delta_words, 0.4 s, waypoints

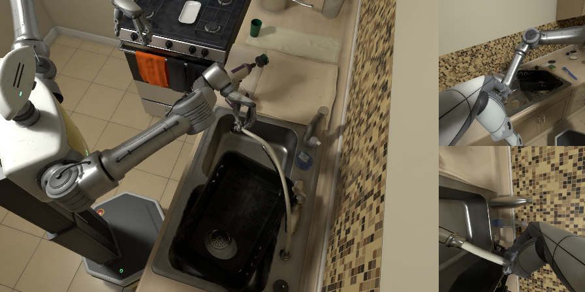R 102 1074 690, 4 69 -72, 100 0 5, 10, tips 15 30 137, 25 54 136, 10 57 137, -11 50 129. L -320 811 899, -10 94 -33, -93 3 37, 104, tips 9 10 133, 25 -112 135, 6 -113 135, -11 -113 131. Camera 1449, 0 87 49, 100 0 0

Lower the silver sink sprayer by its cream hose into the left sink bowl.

R right 4 down 90 near 5 tipaway 1 close 9t507549479i494477489m495483492r500501500 L near 1m500500500
